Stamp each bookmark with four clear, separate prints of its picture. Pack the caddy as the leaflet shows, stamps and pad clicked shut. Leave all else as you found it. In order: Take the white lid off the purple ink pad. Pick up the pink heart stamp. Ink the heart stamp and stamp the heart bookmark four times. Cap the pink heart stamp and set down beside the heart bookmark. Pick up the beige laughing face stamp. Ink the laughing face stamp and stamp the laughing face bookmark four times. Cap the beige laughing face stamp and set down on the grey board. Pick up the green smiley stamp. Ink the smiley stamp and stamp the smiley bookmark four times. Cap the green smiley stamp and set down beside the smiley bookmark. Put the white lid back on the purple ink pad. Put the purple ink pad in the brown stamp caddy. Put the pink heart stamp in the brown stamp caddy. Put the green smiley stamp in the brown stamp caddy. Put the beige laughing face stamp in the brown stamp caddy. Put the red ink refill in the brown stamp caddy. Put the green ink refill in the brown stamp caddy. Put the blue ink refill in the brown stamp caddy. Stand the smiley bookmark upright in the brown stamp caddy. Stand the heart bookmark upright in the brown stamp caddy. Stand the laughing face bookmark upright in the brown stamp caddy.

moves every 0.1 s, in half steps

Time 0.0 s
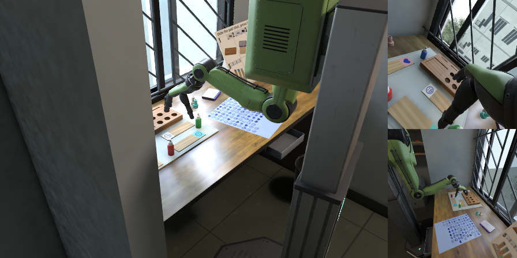C534 R477672533499600499414500552096t515488623i521606624m504606625r487607622e561638486

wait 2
Ri501500500r500489501
Ri502500500m501500500r500458494
Ri502500500m502500500r502437467
Rm502500500r503451448
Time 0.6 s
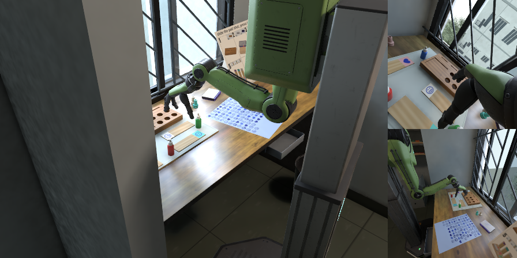C534 R477672533499600499414500552096t515488623i523605624m505606625r488561613e561638486

Rr502479458
Rr501497480
Rr500499493
Rr500500495
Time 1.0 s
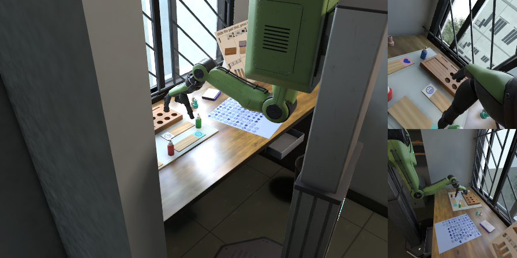C534 R477672533499600499414500552096t515488623i523606624m506606625r490540570e561638486

R510488509504500500500
R524468523512500502500
R541446538518498502500
R551432547524498501500
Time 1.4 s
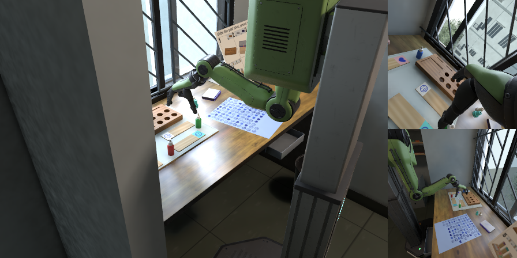C534 R482666537498600506414496551096t515488623i523606624m506606625r490540566e565638489

R554424554528496500500
R556424555532494498500
R556424555533492496500
R556426555534492493500
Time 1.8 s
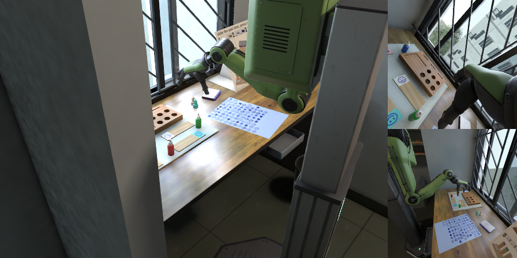C534 R493650549498596527412486546096t515488623i523606624m506606625r490540566e577636500

R556426553535492490500
R553428552536490488500
R550432551535490486500
R547436548534490482500
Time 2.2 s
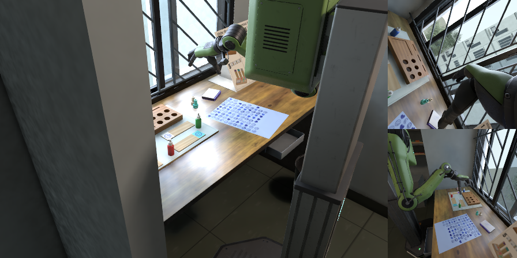C534 R504635561503587550408482535096t515488623i523606624m506606625r490540566e589629516

R546438546533492480500
R543440543532492479500
R540442542531492479500
R540446542530494477500
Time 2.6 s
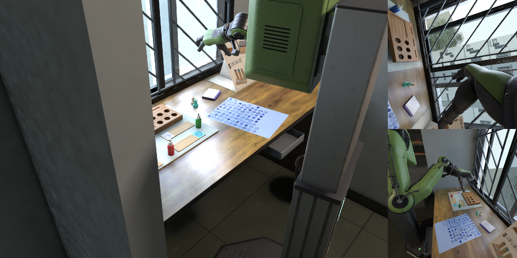C534 R513622570510572568404489526096t515488623i523606624m506606625r490540566e599616532

R537450539527496476500
R533454534525496477500
R522468523517498483500
R511484511
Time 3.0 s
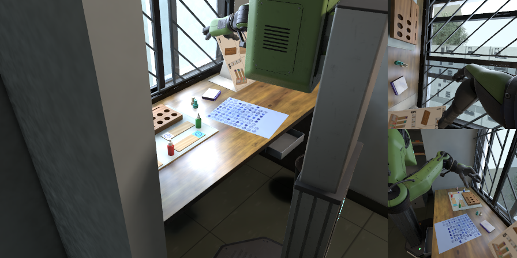C534 R520613577517557580402499522096t515488623i523606624m506606625r490540566e605603543

hold
R500498500500500500500
hold
hold
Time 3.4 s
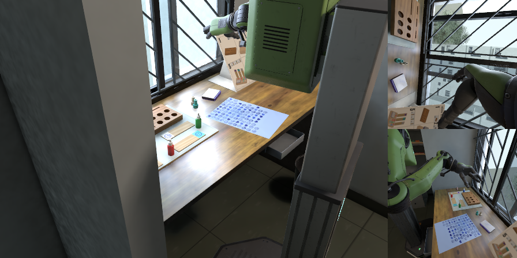C534 R520612578518557580403500522096t515488623i523606624m506606625r490540566e605602543

B497500505
B488500518
B477499536
R501498497 B467498553
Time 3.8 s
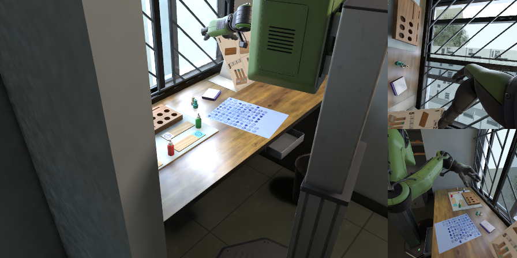C534 R517613574515557581402500518096t515488623i523606624m506606625r490540566e604602543

R500496496 B459498564
B455497569
B455497569
B460498564
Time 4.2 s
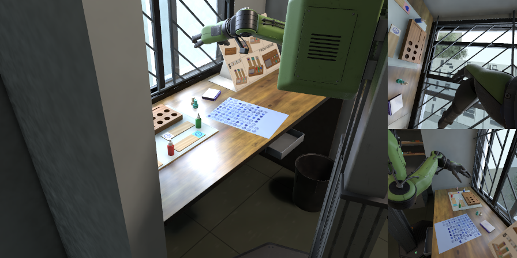C534 R508612555499557582400500499096t515488623i523606624m506606625r490540566e598604541

B467498551
B477499537
R498502501 B488499517
R499502503
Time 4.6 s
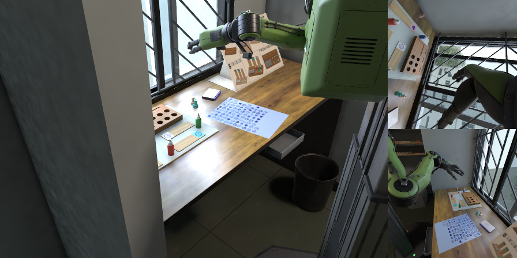C534 R505612544490557582401500487096t515488623i523606624m506606625r490540566e596603540

hold
hold
hold
hold
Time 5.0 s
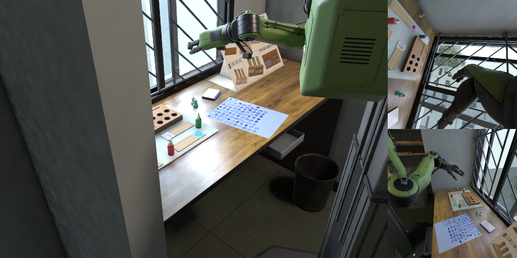C534 R505612544490557582401500488096t515488623i523606624m506606625r490540566e596602540

hold
hold
hold
hold
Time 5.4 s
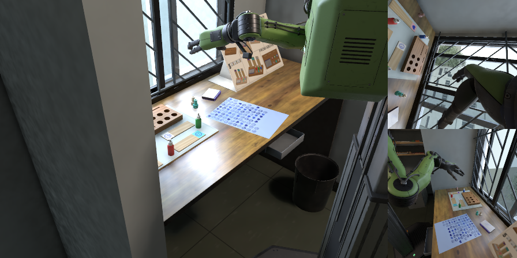C534 R505612544490557582401500488096t515488623i523606624m506606625r490540566e596602540

hold
hold
R500508500e500508500
R500520500e500520500
R500532500e500534500
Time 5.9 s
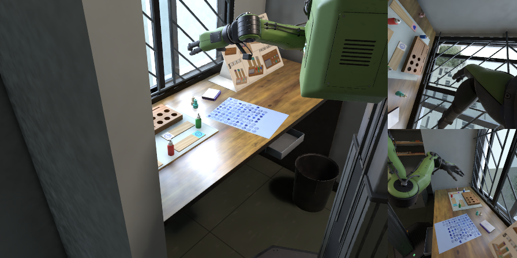C534 R505613544490557582401500488096t515488623i523606624m506606625r490540566e596604540

R500542500e500540500
R500552500e504546499
R499556498e504548499
R499552498e501550497
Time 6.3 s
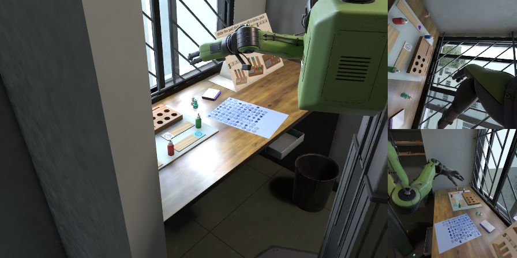C534 R505624544490557581401500487096t515488623i523606624m506606625r490540566e597613540

R499550498e501548497
R499548498e500548500
R501550497e502548499
R501548497e500548500
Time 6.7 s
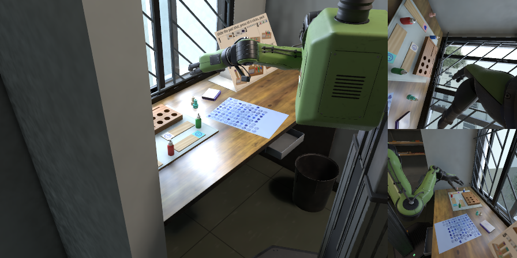C534 R505634544490557581401500487096t515488623i523606624m506606625r490540566e597623540

R499550498e502548499
R500548500e500548500
R500548500e500548500
R499548498e499548498
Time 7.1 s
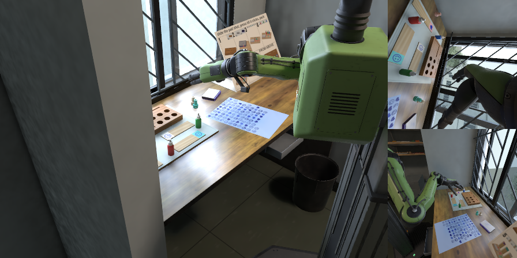C534 R505644544490557581401500487096t515488623i523606624m506606625r490540566e597633540

R499548498e499548498
R499548498e499548498
R500544500e498546501
R499536498e496546501
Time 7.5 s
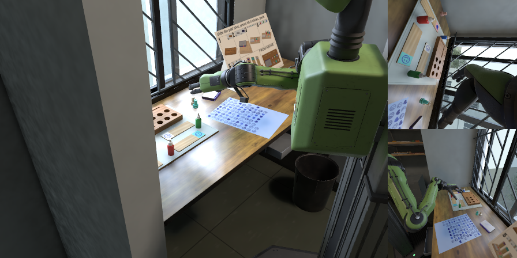C534 R505653544490557581401500487096t515488623i523606624m506606625r490540566e597643540

R499524498e496534501
R499512498e499518503
hold
R500500500
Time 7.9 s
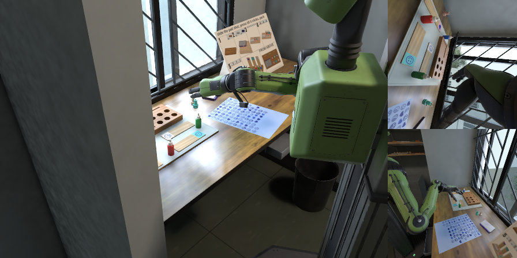C534 R505657544490557582401500488096t515488623i523606624m506606625r490540566e596648540

hold
hold
R500506515496510501500
R500510528491518506500
R499514541486526508500
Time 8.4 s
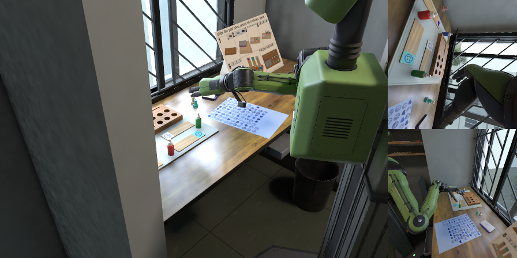C534 R505658547494559580400498494096t515488623i523606624m506606625r490540566e596647541

R500518548485532510500
R498518550485534510500
R498518550485534510500
R498516548485534512500
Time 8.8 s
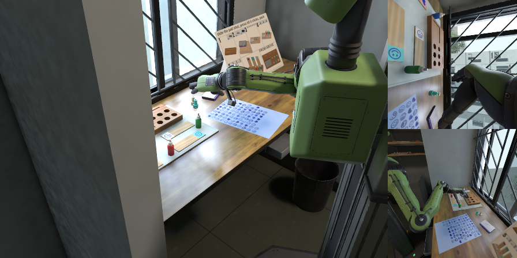C534 R505662556507567573402491517096t515488623i523606624m506606625r490540566e593648541

R500516548485534512500
R501516547487534511500
R501516547487534511500
R501516547488534513500
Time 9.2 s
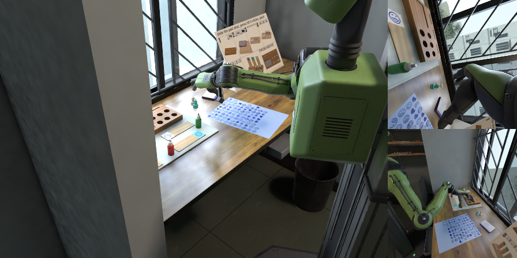C534 R506666566518575563410487542096t515488623i523606624m506606625r490540566e589649540

R501514545488534513500
R501514545488534513500
R500514543488534513500
R502514544488536513500
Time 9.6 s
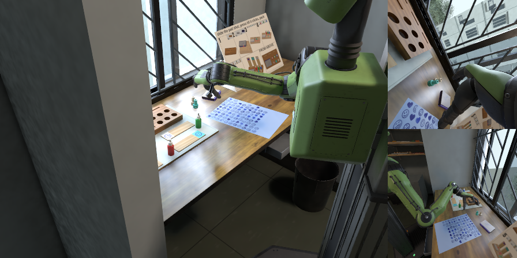C534 R506670574525583551425483564096t515488623i523606624m506606625r490540566e584650540

R504514543490536513500
R502514542491534514500
R501514540491534514500
R503514540490534513500
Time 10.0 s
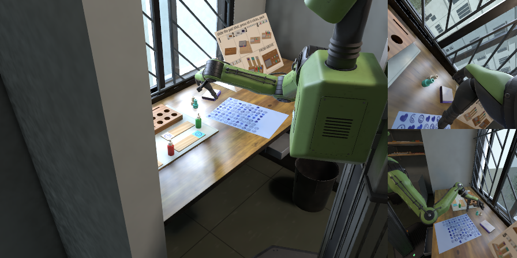C534 R506673583527589537445483582096t515488623i523606624m506606625r490540566e579651539

R504514542490536513500
R504514542490536513500
R503514540492534512500
R505514539492534512500
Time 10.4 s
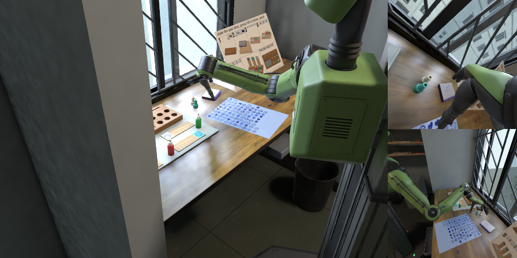C534 R506677591527593523469486594096t515488623i523606624m506606625r490540566e572650539

R505512539493536514500
R505512539493536514500
R505514539493536514500
R505516539493534514500
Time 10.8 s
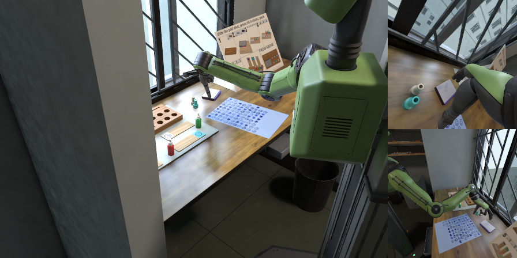C534 R507680598522597511496490599096t515488623i523606624m506606625r490540566e565648540

R505516539493534514500
R505514539493534516500
R505514541496534517500
R507516540496534517500
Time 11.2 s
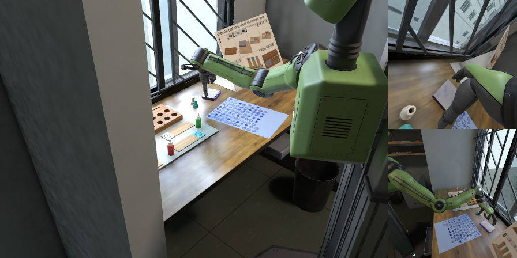C534 R507683605515599502518495598096t515488623i523606624m506606625r490540566e558645540

R507516538498532516500
R506512532500524515500
R505508524503516512500
R503504512502510506500
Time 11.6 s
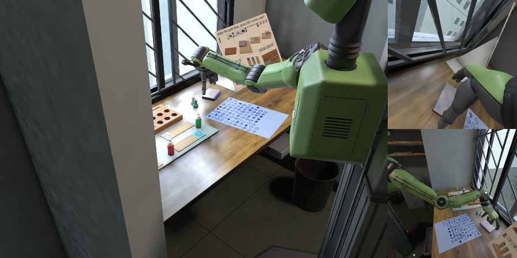C534 R508686613503600499539500592096t515488623i523606624m506606625r490540566e553641541

R501502504501504502500
hold
hold
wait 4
R502516499501500502500
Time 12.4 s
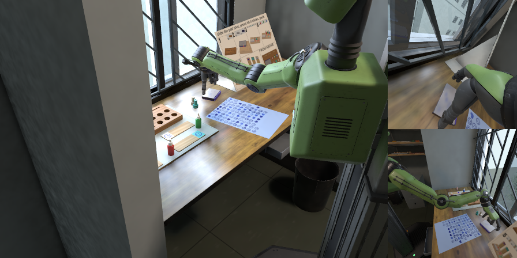C534 R508686613502600499540500592096t515488623i523606624m506606625r490540566e553641541

R502534499
R501542497501500502500
R501536497501500504500
R499522498
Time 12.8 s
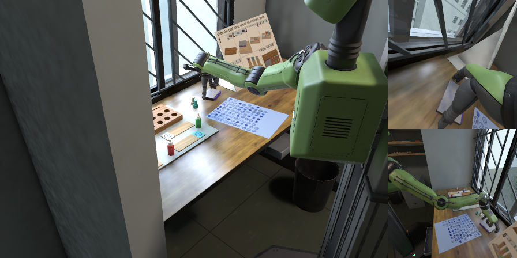C534 R508693613501600499540500592096t515488623i523606624m506606625r490540566e554643540

hold
hold
R500502500t500504501i500493501m500495500
Ri500492501
Rt500504501i500493500m500494500
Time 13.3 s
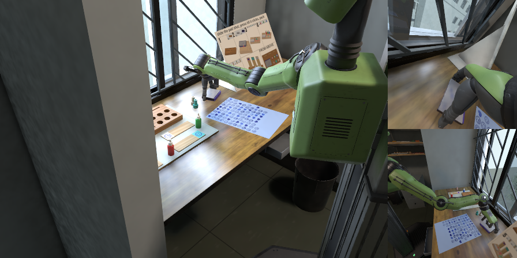C534 R509694613500600500540500592096t515491624i523599625m506605625r490540566e554643540

Rt500507501i501495500m500494501
Rt500506500i501495500m500494500
Rt500501500i500497500m500494500
Rt500498500i500499500m500494500
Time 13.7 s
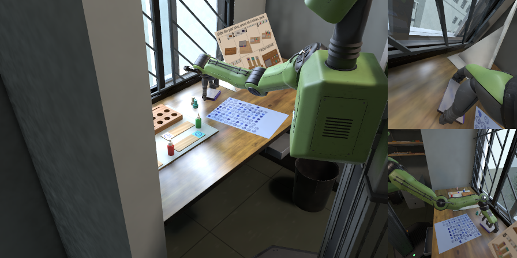C534 R509694613500600500540500592088t515495624i524595625m506599625r490540566e554643540

Rm500494501
Rm500494501
Rm500494500
Rm500495500
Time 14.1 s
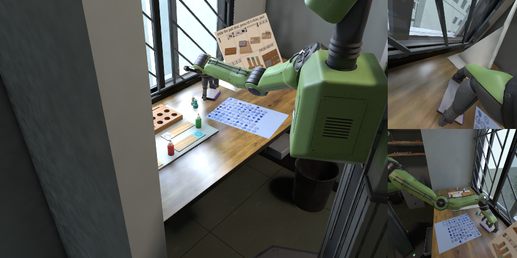C534 R509694613500600500540500592088t515492624i524595625m506596625r490540566e554643540

Rm500499500
Rt500514502i499492501m500494500r500500499
Rt501529503i499485501m500487500r500500497
Rt501539501i499480501m500481499
Rt501536500i499480500r500500497
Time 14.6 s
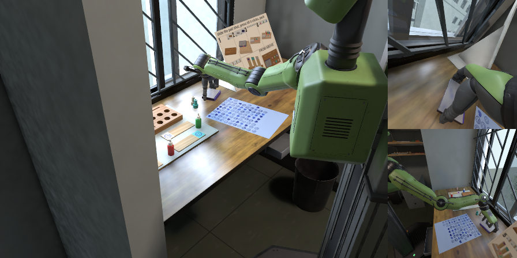C534 R509694613500600500540500592083t515496625i524594625m506595625r490540564e554643540

Ri499479500m500480498r500500497
hold
Rt502535500r500500497
hold
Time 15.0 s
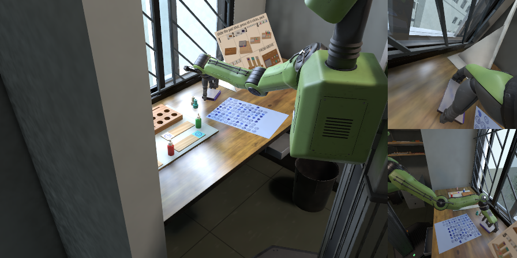C534 R509694613500600500540500592082t515497625i524594625m507595625r490540560e554643540

R498498501i498479500r500501497
R498490501e498488501
R498480501e498478501
R500468500r500501498e500468500
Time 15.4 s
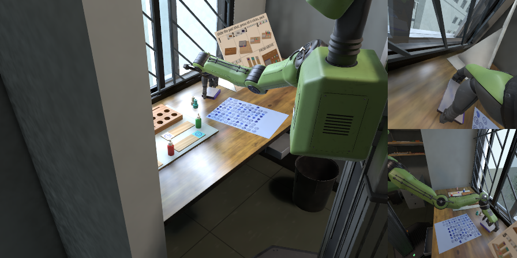C534 R508692613500600500540500592082t515497625i524594625m507594625r490541557e554641540

R499462498e500462500
R500454500e500456500
R500448500m499480498r500501499e501454502
R500442500e501452502
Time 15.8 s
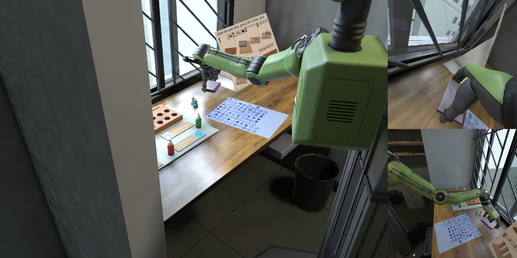C534 R508682613500600500540500592082t515497625i524594625m506594625r490542556e554632540

R502444499e501452502
R502448499e503454501
R502454499e502456499
R499452498e500454500
